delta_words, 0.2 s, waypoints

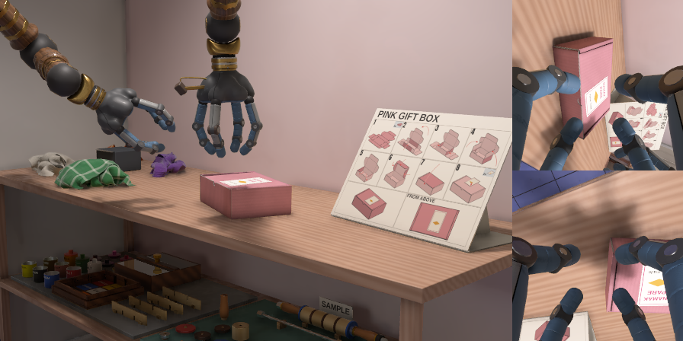R -65 192 1625, 4 100 2, 35 -3 94, 60, tips 0 -40 179, 40 0 179, 0 40 179, -40 0 179. L -248 184 1817, 79 52 32, 7 -60 79, 60, tips 0 40 179, 40 0 179, 0 -40 178, -40 0 178. Base. Camera 373, 0 15 99, 100 0 0

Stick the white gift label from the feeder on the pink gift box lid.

R up 8 near 22 tipaway 0 open 1t500500500i500500500m500500500r499500500 L right 1 tipaway 0 open 1t500500500i500500500m500499500r500500500 B500500500
